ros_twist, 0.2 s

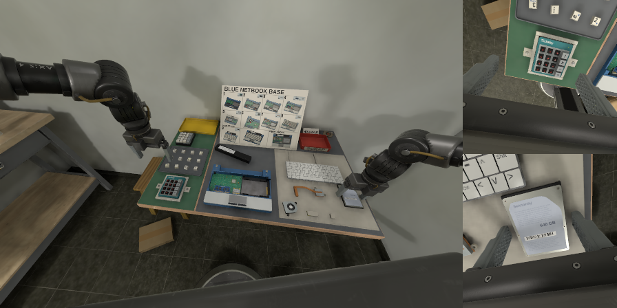R 374 -535 19, 0 0 -100, -25 -97 0, 86. L 545 238 166, 0 0 -100, -24 -97 0, 110. Base. Camera 128 -9 608, 67 -7 -74, -11 -99 0

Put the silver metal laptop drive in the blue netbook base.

right_twist: {linear: {x: -0.001, y: 0.000, z: -0.002}, angular: {x: 0.00, y: 0.00, z: 0.00}}
right_gripper: {position: 0.046}
left_twist: {linear: {x: 0.000, y: 0.000, z: 0.000}, angular: {x: 0.00, y: 0.00, z: 0.00}}
left_gripper: {position: 0.110}
cmd_vel: {linear: {x: 0.000, y: 0.000}, angular: {z: 0.00}}
